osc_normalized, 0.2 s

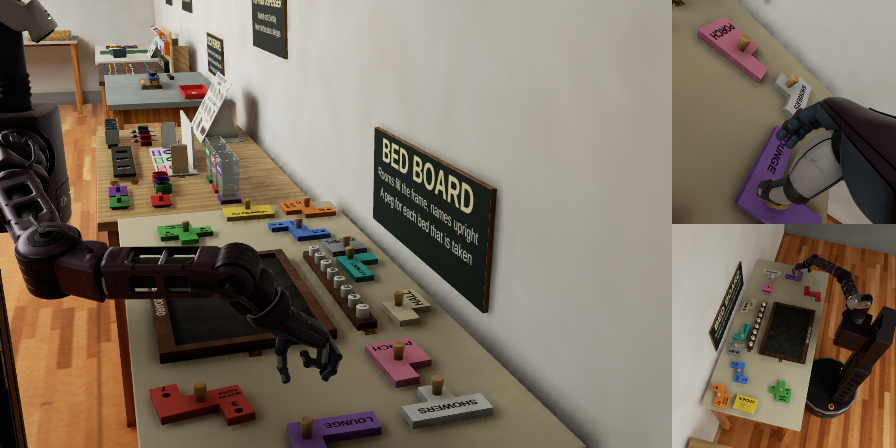R 535 -499 88, 0 0 -100, 100 9 0, 44, tips 12 11 105, 20 68 106, 5 68 105, -8 34 56, -18 33 50. Base. Camera 430 -1459 641, 15 94 -32, 99 -15 0

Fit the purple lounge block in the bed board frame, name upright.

[-0.013, -0.207, -0.039, -0.001, 0.001, -0.089, -0.09, 0.000, 0.000, 0.000, 0.000, 0.000, 0.000, 0.000, 0.000, 0.000, 0.000, 0.000, 0.000, 0.000, 0.000, 0.000, 0.000, 0.000, 0.000]
